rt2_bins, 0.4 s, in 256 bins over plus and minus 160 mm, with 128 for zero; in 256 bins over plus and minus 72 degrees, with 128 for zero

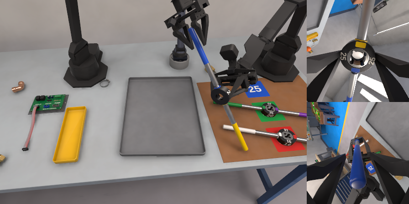R 324 -1 324, 44 46 -77, -58 -50 -64, 48. L 405 80 189, 78 -63 4, 51 67 55, 59. Camera 839 -132 647, -67 -1 -75, 2 100 -2

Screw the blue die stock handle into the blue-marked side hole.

0 128 127 127 77 105 204 70 128 128 128 128 128 128 64
